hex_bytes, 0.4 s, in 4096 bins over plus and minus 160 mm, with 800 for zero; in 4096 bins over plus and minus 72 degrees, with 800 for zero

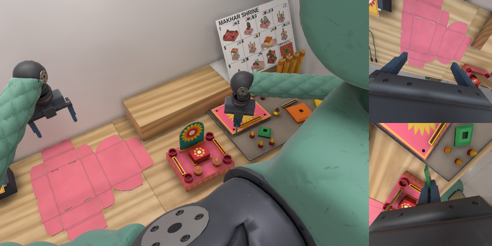R 177 897 805, 0 100 0, 99 0 -17, 4. L -454 725 662, 0 100 0, 83 0 56, 110. Base. Camera 1043, -3 74 67, 100 4 0

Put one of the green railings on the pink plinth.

4D94787DA8017F9695FFD8027FC802800800800000800800800
